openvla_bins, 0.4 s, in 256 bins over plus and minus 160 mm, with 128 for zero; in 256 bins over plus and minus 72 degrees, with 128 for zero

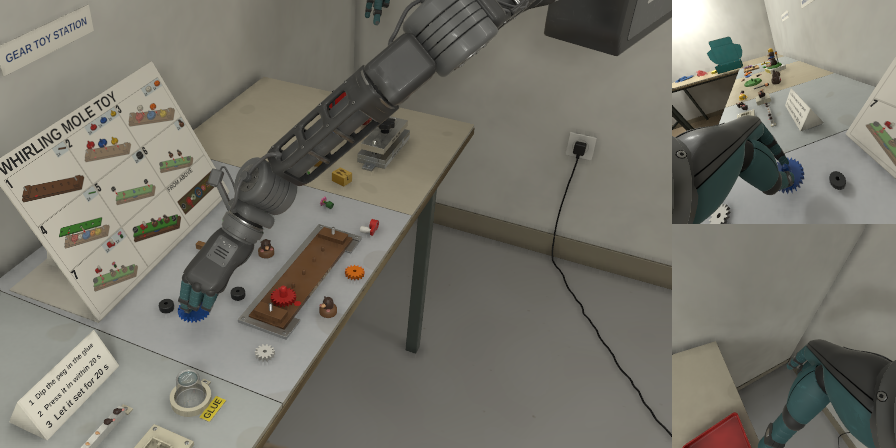R 88 -503 1797, -21 91 36, -14 -39 91, 72, tips 15 -12 123, 16 105 124, 6 44 75, -10 40 66. L -225 122 1176, -32 67 67, 42 -53 74, 1, tips 15 -36 124, 16 -61 125, 7 -44 67, -10 -41 59. Base. Camera 862, 1 -80 -59

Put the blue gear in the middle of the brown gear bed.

128 128 128 128 128 128 191 128 128 128 128 128 128 128 128 128 128 128 128 160 109 147 128 124 125 0 128 128 128 128 128 128 128 128 128 128 128 128 128 128 128
